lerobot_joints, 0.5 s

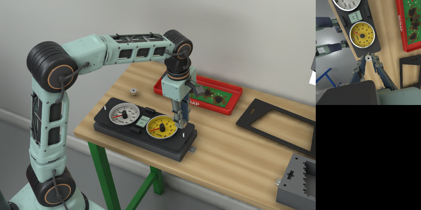R joints 24 10 5 104 -1 66 -112, 434 -148 106, -1 0 -100, 100 5 -1, 22. Torso joints 256. Base. Camera -358 -755 1163, 53 47 -70, 59 -80 -9
{"j1.pos": 24.1, "j2.pos": 10.4, "j3.pos": 4.7, "j4.pos": 103.9, "j5.pos": -1.2, "j6.pos": 66.1, "j7.pos": -111.9, "grip.pos": 16, "t1.pos": 255.7, "forward.pos": 0.0, "left.pos": 0.0, "turn_left.pos": 0.0}

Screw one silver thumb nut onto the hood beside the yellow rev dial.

{"j1.pos": 24.0, "j2.pos": 11.9, "j3.pos": 4.6, "j4.pos": 106.4, "j5.pos": -1.4, "j6.pos": 62.0, "j7.pos": -111.8, "grip.pos": 9, "t1.pos": 255.7, "forward.pos": 0.0, "left.pos": 0.0, "turn_left.pos": 0.0}
